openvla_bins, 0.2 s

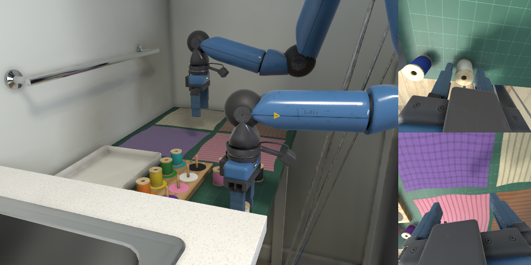R 5 -82 1158, 3 94 35, 27 -34 90, 94. L 92 164 718, 3 94 35, 44 -32 84, 45. Base. Camera 437, -3 -94 -35

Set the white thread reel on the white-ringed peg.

128 128 128 128 128 128 255 128 130 129 128 128 128 123 128 128 128
